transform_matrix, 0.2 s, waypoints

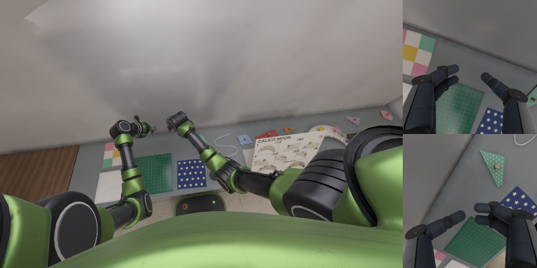R 557 71 178, 6 -10 -99, -75 -66 2, 14, tips 0 -16 129, 12 15 130, -12 15 130. L 568 266 193, 33 9 -94, 26 -97 0, 40, tips 0 29 146, 12 -28 147, -12 -28 147. Base. Head -8 62. Camera 98 -7 987, 46 -7 -88, -14 -99 0
right matrix: 0.657 -0.751 0.062 0.557 -0.745 -0.660 -0.097 0.071 0.114 0.017 -0.993 0.178; gripper: 0.014; thumb: 0.000 -0.016 0.129; index: 0.012 0.015 0.130; middle: -0.012 0.015 0.130
left matrix: 0.907 0.262 0.331 0.568 0.247 -0.965 0.088 0.266 0.342 0.002 -0.940 0.193; gripper: 0.040; thumb: 0.000 0.029 0.146; index: 0.012 -0.028 0.147; middle: -0.012 -0.028 0.147
base: 0.000 0.000 0.000
head: -0.139 1.082

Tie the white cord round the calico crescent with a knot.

right matrix: 0.559 -0.774 0.297 0.559 -0.818 -0.573 0.047 0.021 0.134 -0.269 -0.954 0.167; index: 0.012 0.016 0.131; middle: -0.012 0.015 0.131
left matrix: 0.909 0.262 0.324 0.569 0.246 -0.965 0.090 0.265 0.336 -0.002 -0.942 0.192; thumb: 0.000 0.030 0.145; index: 0.012 -0.027 0.146
